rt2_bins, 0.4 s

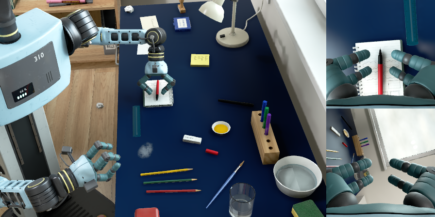R 479 -2 246, 25 97 5, 25 -12 96, 28, tips 19 -22 109, 19 22 109, -19 22 109, -19 -22 109. L 208 428 24, 31 -37 -87, -77 -64 0, 34, tips 19 25 109, 19 -25 109, -19 -25 109, -19 25 109. Camera 1162 -536 1150, -52 54 -66, 74 67 -4

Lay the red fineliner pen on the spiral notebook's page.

0 128 128 128 128 128 128 190 128 128 128 128 128 128 128 128 128 128 128 128 131 133 176 146 128 133 178 128 128 128 128 128 128 128 130 129 128 126 129
